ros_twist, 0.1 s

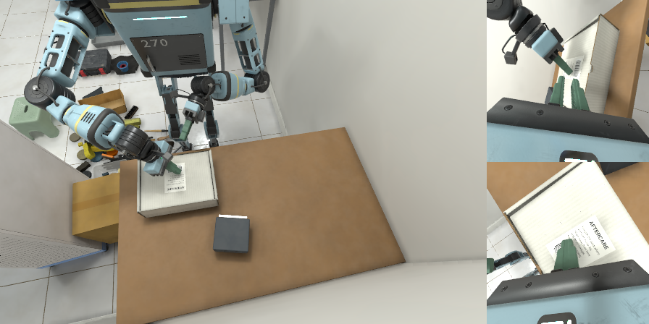R 556 -21 107, 15 43 -89, 95 -31 1, 0. L 446 17 158, 83 -44 -34, -38 0 -92, 14. Base. Camera 918 138 901, -42 10 -90, 15 99 4

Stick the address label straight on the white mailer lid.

right_twist: {linear: {x: -0.027, y: 0.006, z: -0.008}, angular: {x: 0.00, y: 0.00, z: 0.00}}
right_gripper: {position: 0.000}
left_twist: {linear: {x: -0.023, y: 0.000, z: 0.008}, angular: {x: 0.00, y: 0.00, z: 0.00}}
left_gripper: {position: 0.014}
cmd_vel: {linear: {x: 0.000, y: 0.000}, angular: {z: 0.00}}
